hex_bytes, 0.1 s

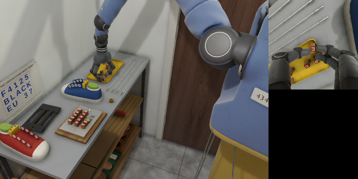R -172 816 1203, 0 100 -1, -83 -1 -55, 13, tips 0 -19 159, 15 17 160, -15 17 160. Base. Camera 1670, 1 60 80, 100 -2 0

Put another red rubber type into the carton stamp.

800800800800800800F348008007F380080D7F380081A7F3800800800
